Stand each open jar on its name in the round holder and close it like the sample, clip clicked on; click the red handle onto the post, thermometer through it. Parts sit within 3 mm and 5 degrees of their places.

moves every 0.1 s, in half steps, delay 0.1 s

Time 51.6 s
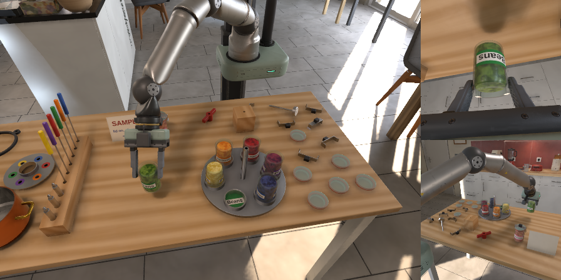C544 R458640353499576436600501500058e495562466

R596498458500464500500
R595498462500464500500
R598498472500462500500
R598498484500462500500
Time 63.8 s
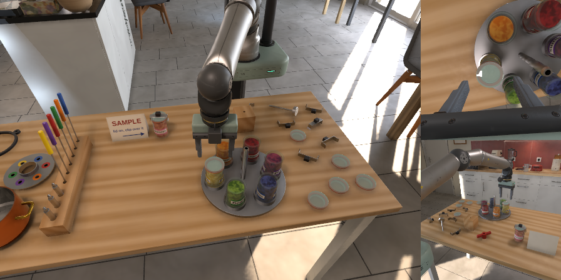C544 R502633369500600500600500498075e525564455

R561462540
R576480548
R586490555
R592496560
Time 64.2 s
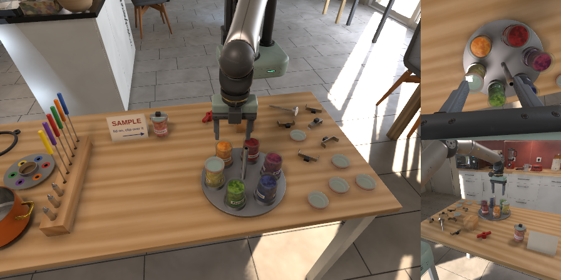C544 R516626378500600500600500498075e535549463

R594498561
R592500561
R592500561
R592504560
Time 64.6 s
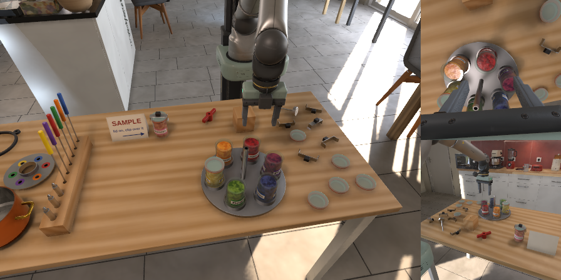C544 R537626392500600500600500498075e545536475

R584516554
R576532548
R568546544
R563556541
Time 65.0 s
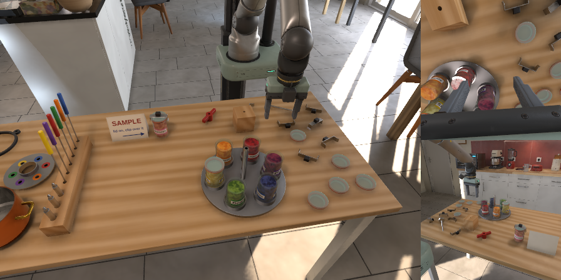C544 R555631404500600500600500498075e553529483

R558564539
R556568537
R555570535
R555568535
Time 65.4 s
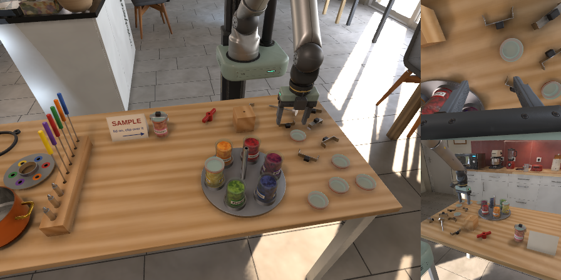C544 R568646413500600500600500498075e559531483

R550562533
R542554529
R531538520
R521524514
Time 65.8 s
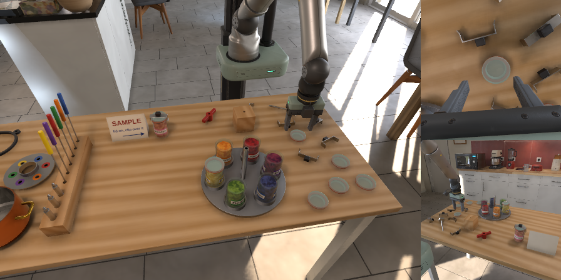C544 R578659419500600500600500498075e566535481

R509512508
R503506503
hold
hold
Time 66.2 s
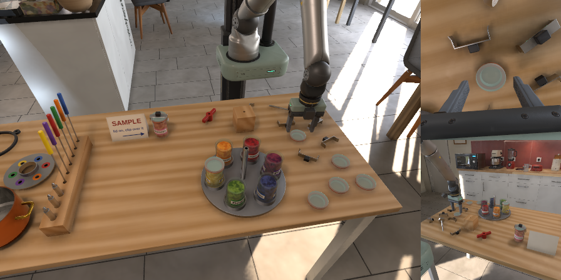C544 R580661421500600500600500498075e568536481

hold
R499510498
R499520498
R500528500
R500530500
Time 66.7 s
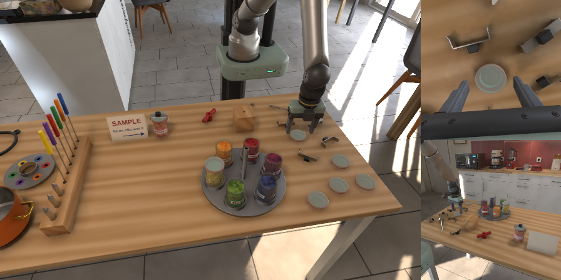C544 R580663421500600500600500498075e568537479

R500522500
R500510500
hold
R500502500
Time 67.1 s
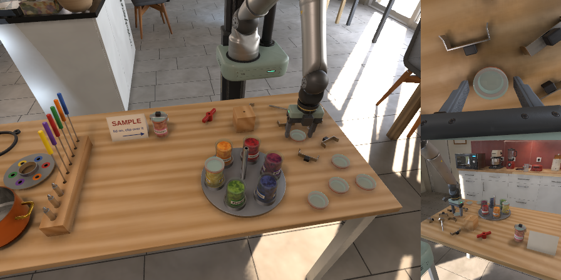C544 R580668421500600500600500498075e569540477

R500500500500500500472
hold
R500500500
hold
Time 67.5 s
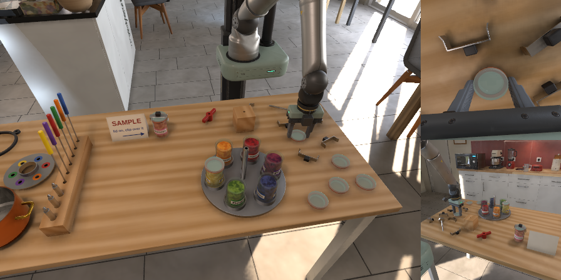C544 R580668421500600500600500498057e569540477

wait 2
R497488499
R490472495
R476454489
R461442483
